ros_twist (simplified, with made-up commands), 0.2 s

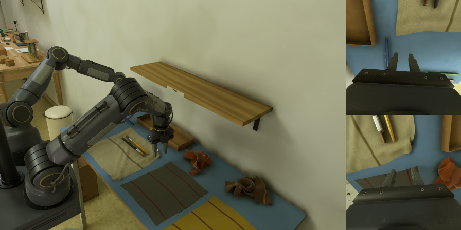R 536 -183 68, 0 0 -100, 98 -17 0, 43. L 576 220 62, 0 -1 -100, -100 2 0, 29. Base. Camera -74 -911 784, 60 64 -48, 75 -66 6

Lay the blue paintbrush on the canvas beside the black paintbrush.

right_twist: {linear: {x: 0.000, y: 0.000, z: 0.000}, angular: {x: 0.00, y: 0.00, z: 0.00}}
right_gripper: {position: 0.043}
left_twist: {linear: {x: 0.123, y: 0.137, z: -0.031}, angular: {x: 0.01, y: 0.00, z: 0.00}}
left_gripper: {position: 0.029}
cmd_vel: {linear: {x: 0.000, y: 0.000}, angular: {z: 0.00}}
